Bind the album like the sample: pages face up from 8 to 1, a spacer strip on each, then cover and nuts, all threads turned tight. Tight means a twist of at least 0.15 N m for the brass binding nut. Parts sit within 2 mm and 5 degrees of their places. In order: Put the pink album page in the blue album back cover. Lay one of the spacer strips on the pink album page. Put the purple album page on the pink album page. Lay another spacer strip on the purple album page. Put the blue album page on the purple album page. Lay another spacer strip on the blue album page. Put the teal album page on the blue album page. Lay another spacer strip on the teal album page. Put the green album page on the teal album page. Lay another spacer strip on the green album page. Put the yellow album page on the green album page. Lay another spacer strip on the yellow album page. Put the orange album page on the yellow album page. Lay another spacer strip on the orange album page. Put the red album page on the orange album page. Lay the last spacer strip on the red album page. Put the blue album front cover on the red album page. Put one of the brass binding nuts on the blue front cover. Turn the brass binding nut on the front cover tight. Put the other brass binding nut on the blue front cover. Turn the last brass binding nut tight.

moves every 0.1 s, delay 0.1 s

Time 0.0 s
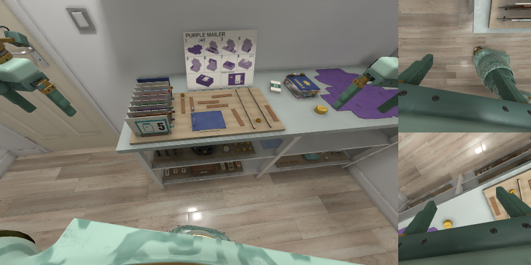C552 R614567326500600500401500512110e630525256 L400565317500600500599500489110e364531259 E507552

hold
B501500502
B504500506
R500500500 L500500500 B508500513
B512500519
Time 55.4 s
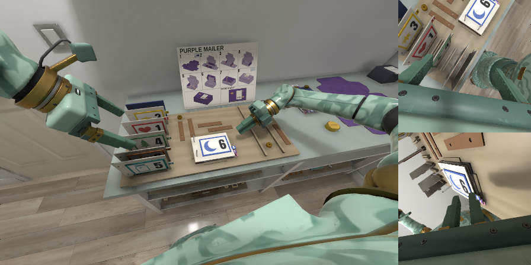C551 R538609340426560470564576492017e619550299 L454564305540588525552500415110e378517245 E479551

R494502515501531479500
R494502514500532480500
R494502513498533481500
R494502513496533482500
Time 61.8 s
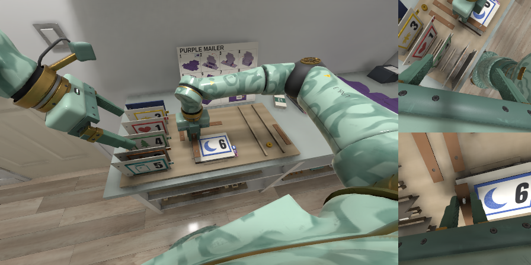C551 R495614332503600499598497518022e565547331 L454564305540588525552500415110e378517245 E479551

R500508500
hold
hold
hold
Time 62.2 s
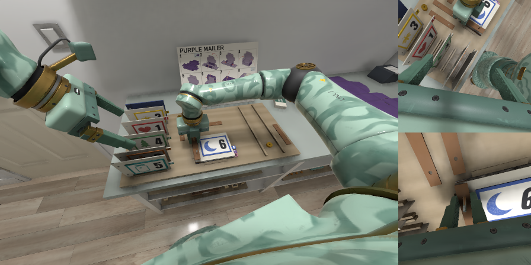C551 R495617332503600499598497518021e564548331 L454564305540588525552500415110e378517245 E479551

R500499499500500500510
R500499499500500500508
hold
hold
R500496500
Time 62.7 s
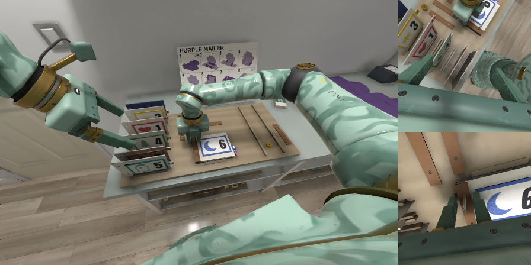C551 R494617332503600499598497518029e564548331 L454564305540588525552500415110e378517245 E479551

R500489500
R500480499500498501500
R499472498500495503500
R497472494499489507500
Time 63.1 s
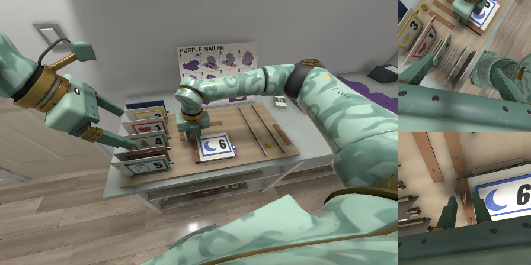C551 R494610332501600499598499522029e566545331 L454564305540588525552500415110e378517245 E479551

R495478491499482512500
R493488487498475518500
R491494484498472522500
R490496482500471525500
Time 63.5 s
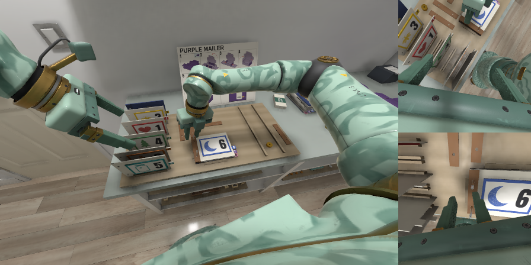C551 R491604327480598493583521551029e575546330 L454564305540588525552500415110e378517245 E479551

R489496481501472527500
R489495481503473529500
R489495481505475530500
R490496480509477531500
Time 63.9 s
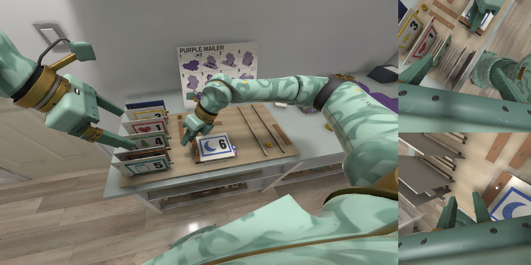C551 R487602319448583481543545578029e588555324 L454564305540588525552500415110e378517245 E479551

R490496479513480531500
R490497479518482530500
R490497480522484529500
R491498481524486526500
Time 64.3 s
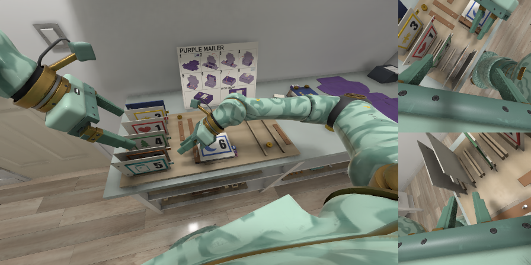C551 R482601310423560480501534594029e597563316 L454564305540588525552500415110e378517245 E479551

R492498481526488522500e510511488
R494498484523490517500
R496499488517493512500
R498500493510496507500
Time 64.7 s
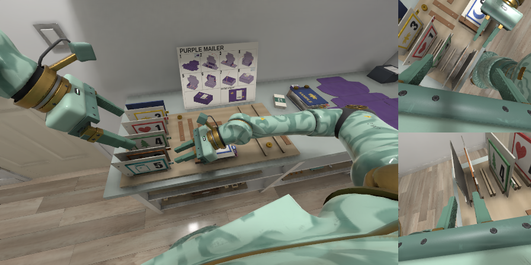C551 R479600304412544483482501598029e600567313 L454564305540588525552500415110e378517245 E479551

hold
hold
hold
R496502499500500500492
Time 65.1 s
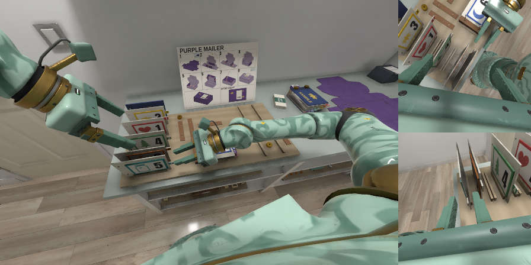C551 R479600303411542484480497598029e601567312 L454564305540588525552500415110e378517245 E479551

R492504498
R486507497
R481509497
R478511496
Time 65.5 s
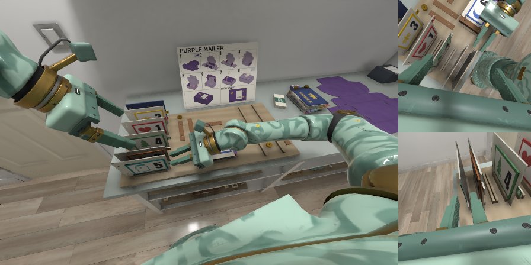C551 R474603302411542483480496598021e595572313 L454564305540588525552500415110e378517245 E479551

R479510496
R484508497
R490505498
R495502499
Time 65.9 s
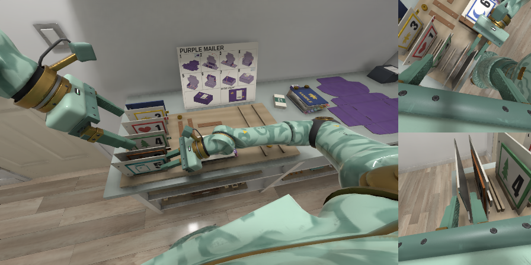C551 R467607301411542484480496598021e589578314 L454564305540588525552500415110e378517245 E479551

hold
hold
hold
R501500499500500500479
hold
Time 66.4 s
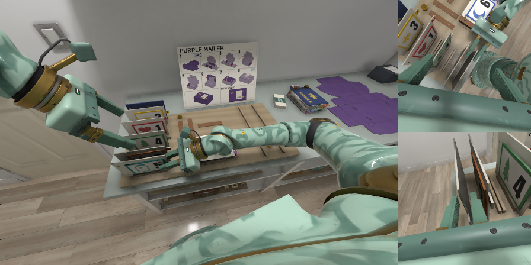C551 R466607301411542484480496598018e588579314 L454564305540588525552500415110e378517245 E479551

hold
hold
R501497500
R503492500
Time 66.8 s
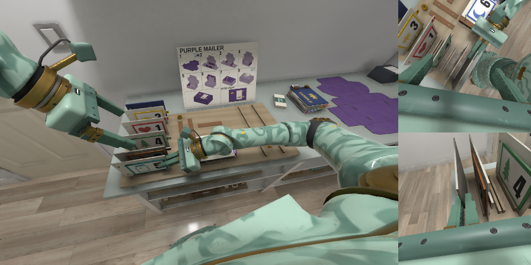C551 R466607301411542483480496598005e588578314 L454564305540588525552500415110e378517245 E479551

R509483501e508488503
R516473502
R525466505
R534462506
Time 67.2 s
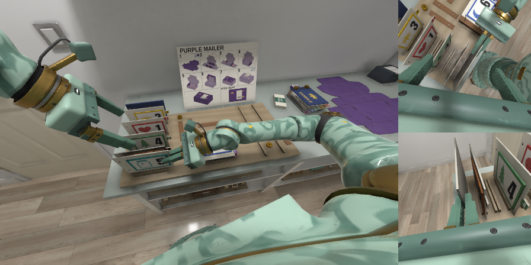C551 R473597302411542484481496598005e595571315 L454564305540588525552500415110e378517245 E479551

R542465508500500500500
R548473509
R552483510500500500500
R555491511500500500500
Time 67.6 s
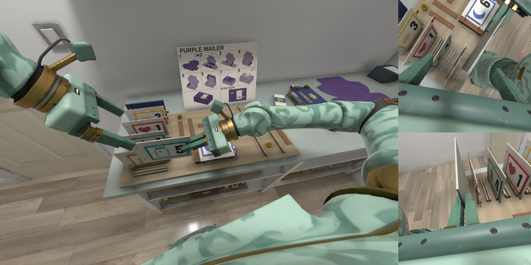C551 R492586306411543484481497598005e613555306 L454564305540588525552500415110e378517245 E479551

R553498512496500498500
R546502513489501497500
R534505515480501496500
R523507516472502494500
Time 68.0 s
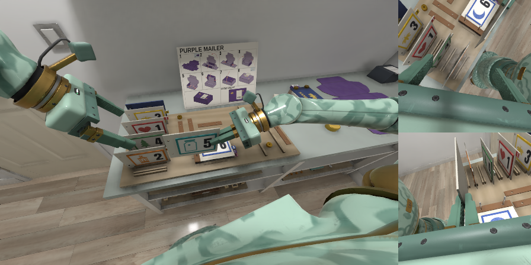C551 R511586311412543478482513598005e624546294 L454564305540588525552500415110e378517245 E479551

R516508517467502492500
R513509517464503492500
R512509516463503492500
R511509516463503491500
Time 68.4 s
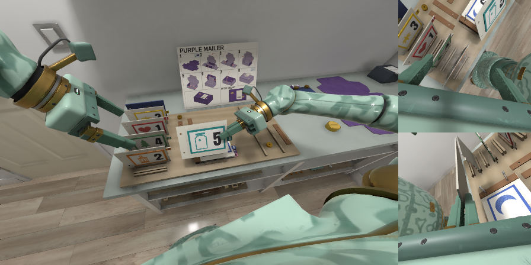C551 R517589318417538460490560579005e620551298 L454564305540588525552500415110e378517245 E479551

R511507516463502491500e485511517
R511507516463502491500
R511507517464503491500
R511508516464503491500
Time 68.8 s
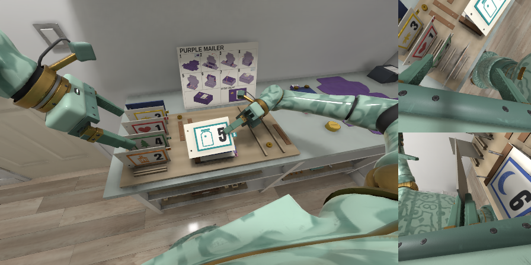C551 R522592325420525446503593538005e614556305 L454564305540588525552500415110e378517245 E479551

R509509514469502493500
R507511511476502495500
R504510507485501496500
R502508503493501498500
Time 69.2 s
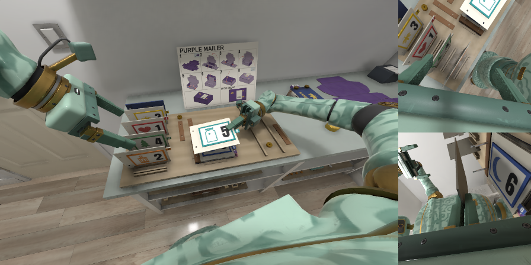C551 R525596330420512441513599502005e608561308 L454564305540588525552500415110e378517245 E479551

R501506500
R500503499500500500500
hold
hold
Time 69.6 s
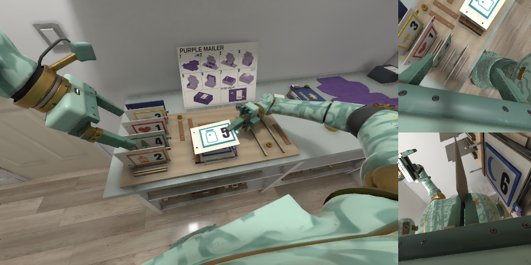C551 R525598330420511441514599501005e608561309 L454564305540588525552500415110e378517245 E479551

hold
R500502500
R499505500
R499507500500499500500
R500508500
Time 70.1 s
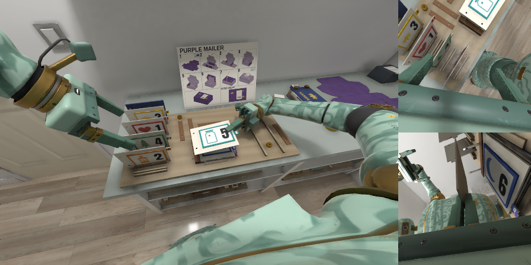C551 R524600331420511441514599501005e607562309 L454564305540588525552500415110e378517245 E479551

R500509500
R500510499
R499514500500500498500
R499517500501500496500
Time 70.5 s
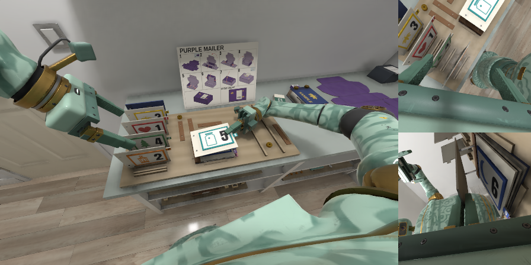C551 R524604331421512440514599501005e605565310 L454564305540588525552500415110e378517245 E479551

R499516499501500496500
R500512499
R500506499500500499500
hold
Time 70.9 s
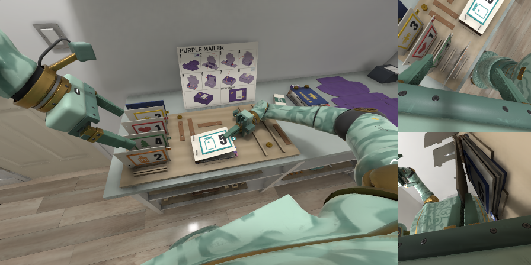C551 R524610331421515440518598502005e604566310 L454564305540588525552500415110e378517245 E479551

hold
R500500500500500500512
hold
hold
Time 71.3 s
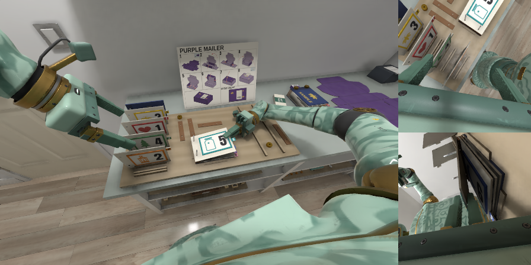C551 R524610331421516440518598502017e603566310 L454564305540588525552500415110e378517245 E479551

hold
hold
R503500500501500498500
R507501501501500496500
R513503502501500494500
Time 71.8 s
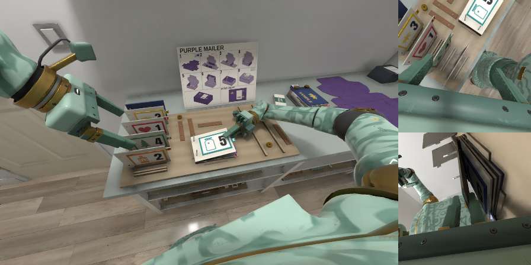C551 R525610331422518441520598502017e604565310 L454564305540588525552500415110e378517245 E479551

R519503503501500494500
R525499504501500495500
R528495505501500496500
R524489506501502496500
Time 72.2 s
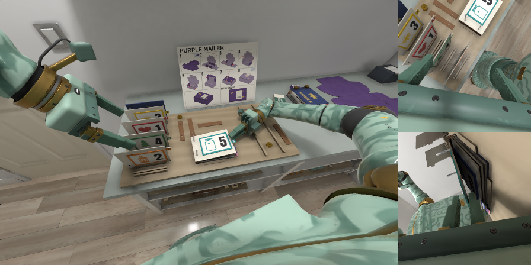C551 R533611333423524441528596504017e608562309 L454564305540588525552500415110e378517245 E479551

R518486508502505494500
R506489511504511487500
R496494513505518480500
R488500515506523476500
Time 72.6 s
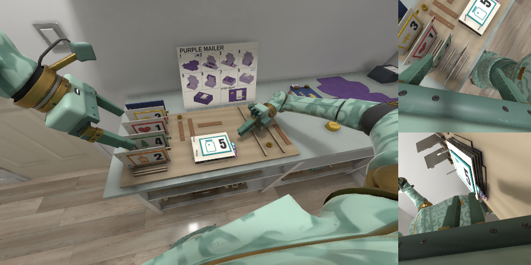C551 R538607337421538451541591504017e615555304 L454564305540588525552500415110e378517245 E479551

R485504517507527475500
R483504519507530476500
R483503519506531477500
R483502518505532479500e497491505
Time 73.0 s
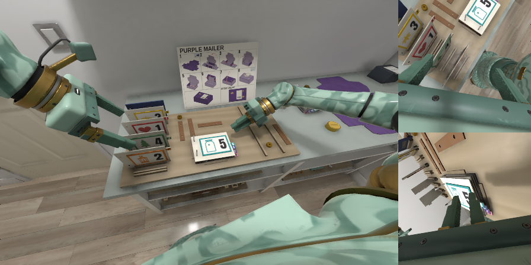C551 R532609344429569486570571490017e619549300 L454564305540588524552500415110e378517245 E479551

R483502517504532481500e491495512
R482502517501533483500e484499520
R482504517498535484500
R481504517495536486500
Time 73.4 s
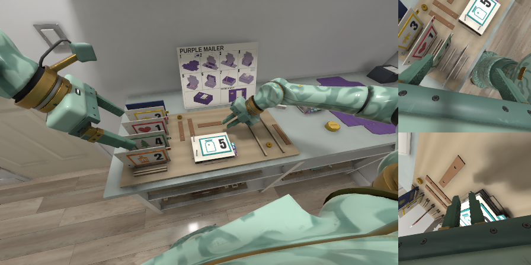C551 R526610351451586517575551458017e613548308 L454564305540588525552500415110e378517245 E479551

R481504516492536487500
R482504514487535487500
R482506512484534488500
R482506509482531488500
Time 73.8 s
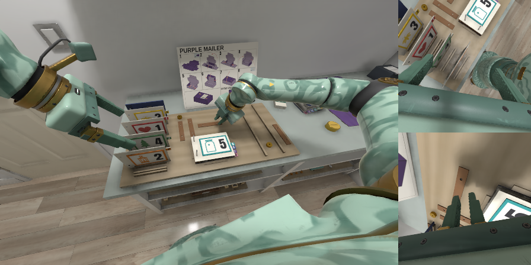C551 R518612358480595522551530419017e595550321 L454564305540588525552500415110e378517245 E479551

R483506507481528489500
R486504504484521492500
R491502502489513495500
R496500501494506497500
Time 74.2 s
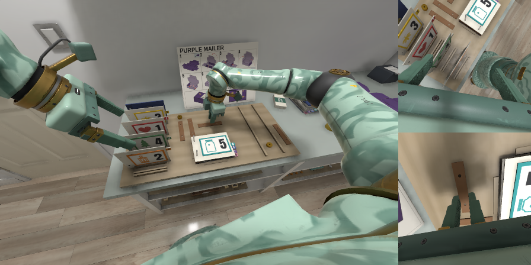C551 R512614360498600503521503402017e578550328 L454564305540588525552500415110e378517245 E479551

hold
hold
hold
R501504500501500500520
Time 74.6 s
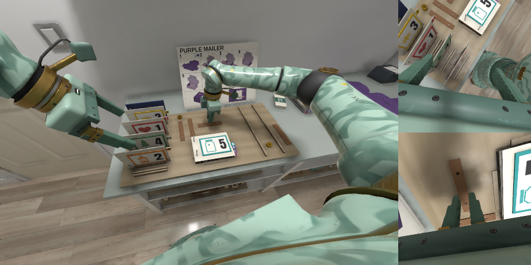C551 R511614361500600500518500402017e576550329 L454564305540588525552500415110e378517245 E479551

R502508501
R502513502
R502515503500499500500
R501515502
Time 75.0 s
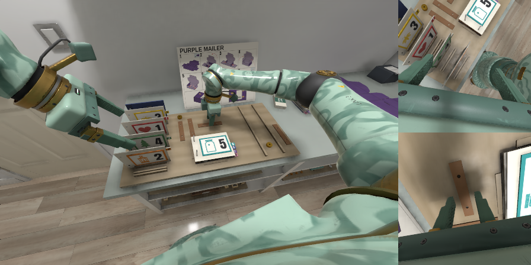C551 R512619362500600500518500402037e576552328 L454564305540588525552500415110e378517245 E479551

R501512500
R501509499
R500505500
R500502500
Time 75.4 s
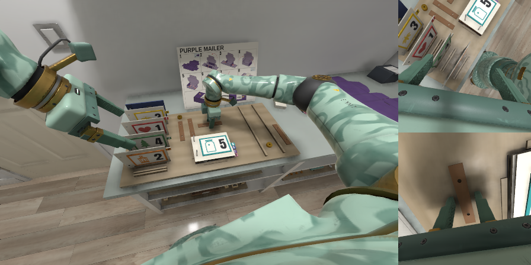C551 R512623362500600500518500402037e576555328 L454564305540588525552500415110e378517245 E479551

hold
hold
R500501500500500500463
hold
hold
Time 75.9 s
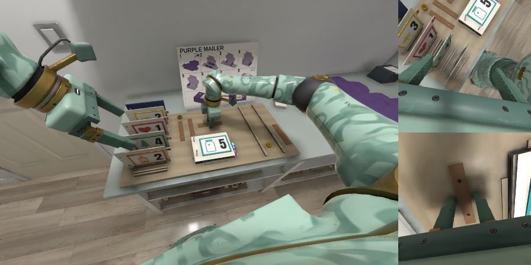C551 R512623362500600500518500402021e575555328 L454564305540588525552500415110e378517245 E479551

hold
R500499499
R500495499
R499486496500496501500
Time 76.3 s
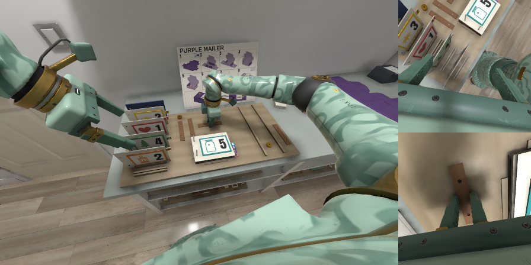C551 R512622362500600500518500402021e576554328 L454564305540588525552500415110e378517245 E479551

R497475492498491501500
R493469485496483501500
R490468477494475502500
R487472472494468503500e499480502
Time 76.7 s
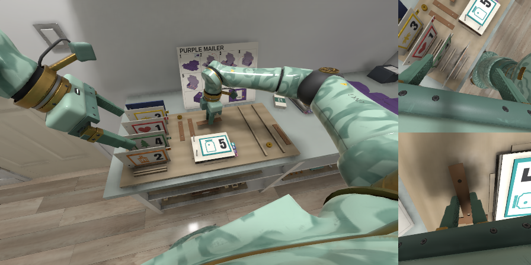C551 R510611356499600495540496409021e577548329 L454564305540588525552500415110e378517245 E479551

R487476469494465504500
R486481468496463504500
R486486468498463505500
R486491469500463504500
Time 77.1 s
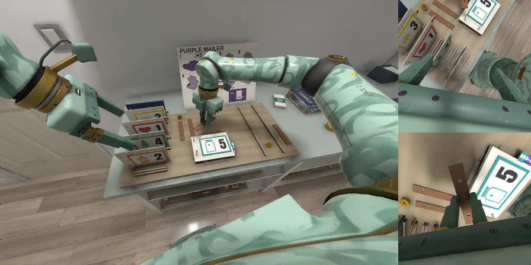C551 R504603344498599488581495441021e576543330 L454564305540588525552500415110e378517245 E479551

R486495469502464504500
R486497469505464503500
R486498470507464502500
R488500473507468501500
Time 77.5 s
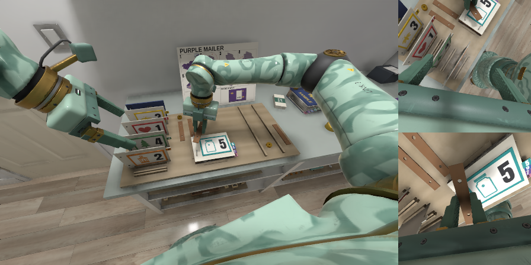C551 R499602331499600493599500490021e572540331 L454564305540588525552500415110e378517245 E479551

R490502478506474500500
R493504485505482500500
R496505492503491500500
R499504497501497500500
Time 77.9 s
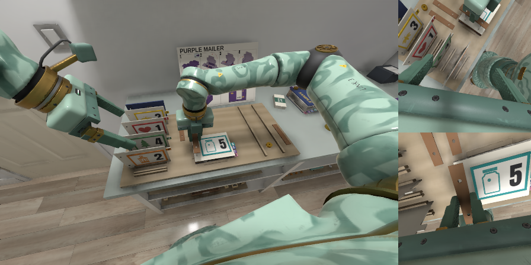C551 R496603325500600500598500518021e568539331 L454564305540588525552500415110e378517245 E479551

hold
hold
hold
R500502500500499499500
R501504500
